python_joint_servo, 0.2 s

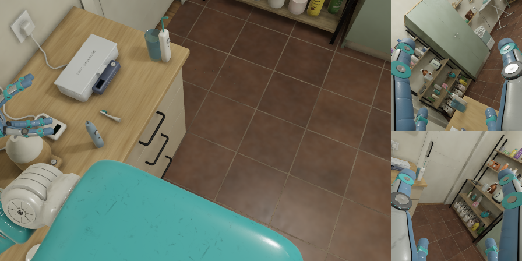R joints -2 44 39 120 114 -69 69, 380 -384 1224, 63 78 -7, 73 -62 -29, 126, tips 0 -73 123, 72 0 123, 0 72 123, -72 0 123. L joints -40 31 82 143 141 -69 54, 173 396 1265, 78 -62 -7, -62 -79 0, 126, tips 0 73 123, 73 0 123, 0 -73 123, -73 0 123. Torso joints 539. Camera -53 -82 1952, 40 19 -89, 43 -90 0
right.servo_j([-0.034, 0.775, 0.673, 2.100, 1.996, -1.202, 1.203])
right.gripper.move(0.126)
right.move_thumb(0.000, -0.073, 0.123)
right.move_index(0.072, 0.000, 0.123)
right.move_middle(0.000, 0.072, 0.123)
right.move_ring(-0.072, 0.000, 0.123)
left.servo_j([-0.696, 0.540, 1.423, 2.495, 2.464, -1.208, 0.946])
left.gripper.move(0.126)
left.move_thumb(0.000, 0.073, 0.123)
left.move_index(0.073, 0.000, 0.123)
left.move_middle(0.000, -0.073, 0.123)
left.move_ring(-0.073, 0.000, 0.123)
torso.move(0.539)

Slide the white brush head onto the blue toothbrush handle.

right.servo_j([-0.044, 0.774, 0.665, 2.098, 1.998, -1.194, 1.189])
left.servo_j([-0.696, 0.527, 1.408, 2.496, 2.455, -1.214, 0.933])
torso.move(0.563)
